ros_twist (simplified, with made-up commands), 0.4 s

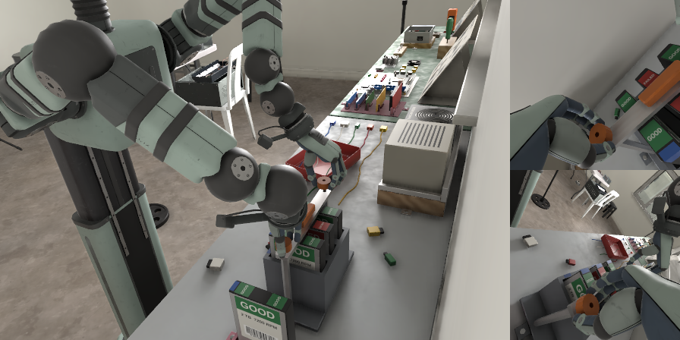R 508 -113 189, -2 0 -100, -36 93 0, 28, tips 14 18 105, 19 58 105, 3 59 106, -11 53 103. L 509 85 194, -1 1 -100, -100 -8 1, 22, tips 13 -22 104, 18 -56 106, 3 -57 105, -11 -48 103. Base. Camera 758 -570 650, -46 73 -51, 87 48 -11

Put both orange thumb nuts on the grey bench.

right_twist: {linear: {x: 0.000, y: 0.004, z: -0.003}, angular: {x: -0.02, y: 0.01, z: -1.94}}
right_gripper: {position: 0.035}
right_thumb: {thumb_x: -0.001, thumb_y: -0.006, thumb_z: 0.000}
right_index: {index_x: -0.001, index_y: 0.005, index_z: 0.000}
right_middle: {middle_x: 0.000, middle_y: 0.005, middle_z: 0.000}
right_ring: {ring_x: 0.000, ring_y: 0.020, ring_z: 0.000}
left_twist: {linear: {x: -0.003, y: 0.001, z: 0.002}, angular: {x: -0.03, y: 0.00, z: -1.92}}
left_gripper: {position: 0.007}
left_thumb: {thumb_x: 0.000, thumb_y: -0.007, thumb_z: -0.001}
left_index: {index_x: 0.000, index_y: 0.004, index_z: 0.000}
left_middle: {middle_x: 0.001, middle_y: 0.004, middle_z: -0.003}
left_ring: {ring_x: 0.000, ring_y: 0.000, ring_z: 0.000}
cmd_vel: {linear: {x: 0.000, y: 0.000}, angular: {z: 0.000}}
